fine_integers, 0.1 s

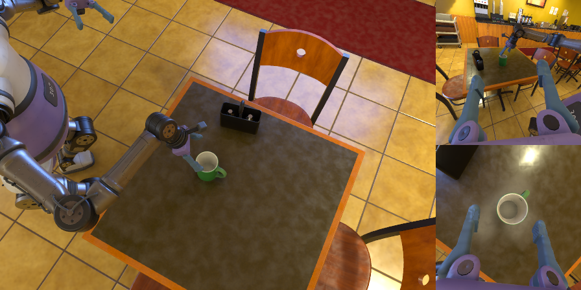R 601 -385 894, 44 -12 -89, -26 -97 0, 100. L 394 98 1073, 37 -92 -13, -84 -39 37, 100. Camera 511 -865 1957, 14 41 -90, 95 -30 1
60089,-38504,89438,29721,-3879,7147,10000,39406,9770,107279,16941,-7252,11398,10000

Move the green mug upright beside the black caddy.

59996,-40015,87740,29799,-3749,7093,10000,39461,9777,107250,16952,-7245,11396,10000
